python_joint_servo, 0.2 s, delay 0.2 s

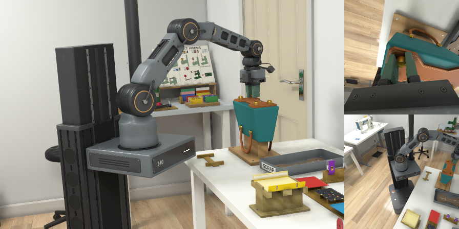R joints -65 37 74 0 69 171, 290 495 240, 1 0 -100, 96 -27 1, 18. Torso joints 502. Base. Camera 1114 -1376 543, -54 82 -18, 84 54 -6
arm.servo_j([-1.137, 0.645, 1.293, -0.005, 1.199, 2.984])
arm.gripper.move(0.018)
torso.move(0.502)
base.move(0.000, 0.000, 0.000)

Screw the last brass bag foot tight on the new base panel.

arm.servo_j([-1.137, 0.644, 1.295, -0.005, 1.197, 2.913])
arm.gripper.move(0.033)
